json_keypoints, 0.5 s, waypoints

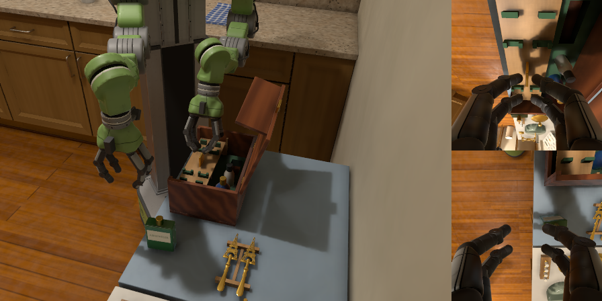R 593 -379 981, -1 0 -100, 66 76 0, 47, tips 18 -31 147, 18 32 147, -18 31 147, -18 -32 147. L 493 -144 924, 27 -25 -93, 67 75 -1, 12, tips 18 14 146, 18 -14 147, -18 -13 146, -18 14 146. Base. Camera 1282 -488 1570, -70 38 -61, 45 89 3
{"right": {"points": [593.6, -379.0, 1100.8, 570.8, -404.0, 981.0, 614.5, -353.7, 980.7], "thumb": [18.5, -31.0, 146.6], "index": [18.4, 31.6, 146.7], "middle": [-18.4, 31.4, 146.7], "ring": [-18.4, -31.5, 146.6]}, "left": {"points": [461.4, -114.3, 1036.3, 504.0, -131.7, 924.3, 482.4, -155.9, 924.6], "thumb": [18.3, 14.4, 146.3], "index": [18.4, -14.0, 146.5], "middle": [-18.4, -13.4, 146.4], "ring": [-18.4, 14.3, 146.4]}, "base": [0.0, 0.0, 0.000]}

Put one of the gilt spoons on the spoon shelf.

{"right": {"points": [593.4, -380.7, 1103.2, 570.8, -406.0, 983.4, 614.3, -355.9, 983.0], "thumb": [18.5, -31.4, 147.0], "index": [18.4, 31.4, 146.7], "middle": [-18.4, 31.9, 146.7], "ring": [-18.4, -31.3, 146.5]}, "left": {"points": [462.4, -115.0, 1076.7, 505.1, -131.9, 964.6, 483.0, -156.6, 964.8], "thumb": [18.3, 14.8, 146.6], "index": [18.4, -14.7, 146.9], "middle": [-18.4, -13.8, 146.4], "ring": [-18.4, 13.9, 146.3]}, "base": [0.2, -0.1, 0.000]}
